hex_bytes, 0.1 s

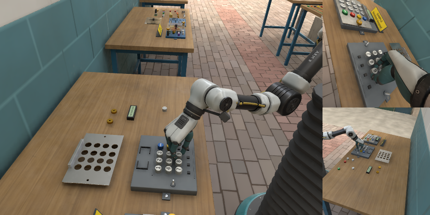R 72 566 539, 0 100 0, -79 0 -61, 10, tips 15 29 124, 15 64 126, 7 45 63, -10 43 56, -22 42 51. Base. Camera 608, 1 58 82, 100 -2 0

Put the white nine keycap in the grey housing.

7E87DD7A2800800800C8F8017CF80180184080180080081B8027E38377FB7F380C800800800
